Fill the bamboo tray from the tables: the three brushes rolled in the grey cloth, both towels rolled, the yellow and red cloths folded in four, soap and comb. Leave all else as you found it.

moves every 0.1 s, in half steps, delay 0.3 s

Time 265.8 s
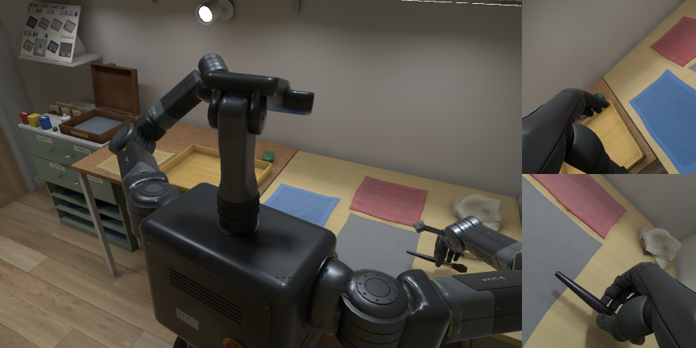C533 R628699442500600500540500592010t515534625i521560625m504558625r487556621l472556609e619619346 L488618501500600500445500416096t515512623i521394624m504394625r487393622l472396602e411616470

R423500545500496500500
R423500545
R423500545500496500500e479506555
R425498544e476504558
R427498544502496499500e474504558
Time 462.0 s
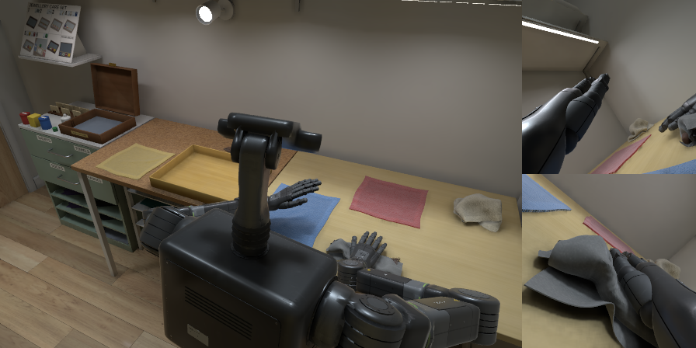C533 R581724463525588539548453575029t555604574i527644597m504654602r482645597l460623585e609667371 L539693495590544494457590504030t556396574i527356597m504346602r483355597l460378586e422679463

R499482496
R499476496t502500500
R499474496
R499474498e507484502
R493478487t499500500e506488500
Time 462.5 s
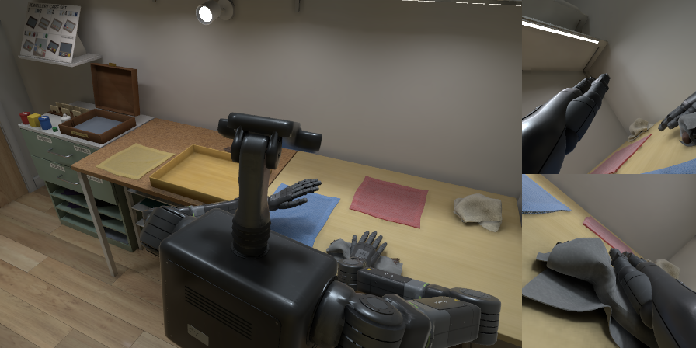C533 R581722462525589539547453575029t554605574i527644597m504654602r482645597l460623585e610666370 L539693495590544494457590504030t556396574i527356597m504346602r483355597l460378586e422679463

R482484470t501499500e506496492
R473490453t500499500e504504484
R470492448t501500500e502508485 Le503504497
R470492448e503508487
R468494448e501510487
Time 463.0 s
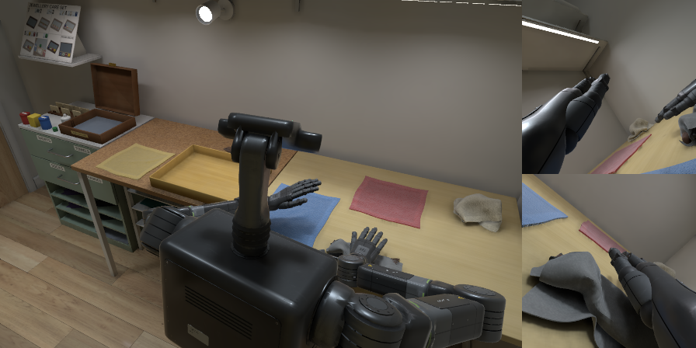C533 R579717460525588539547453575029t555604574i527644597m504654602r482645597l460623585e611664370 L539693495590544494457590504030t556396574i527356597m504346602r483355597l460378586e422679463

R475494459e500508492
R486496477
hold
hold
hold
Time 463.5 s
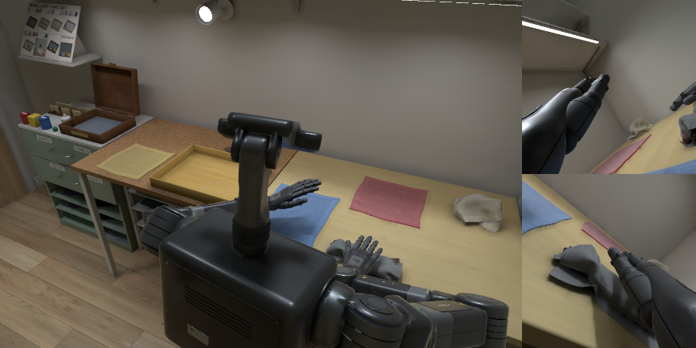C533 R571715448525588540547453575030t556604574i527644597m504654602r482645597l460623585e611666367 L539693495590544494457590504030t556396574i527356597m504346602r483355597l460378586e422680463

R506474498495500503500
R512450497487500507500
R515434496484500510500
R515438494480500511500e522446496
R514436492477502514500e520440499
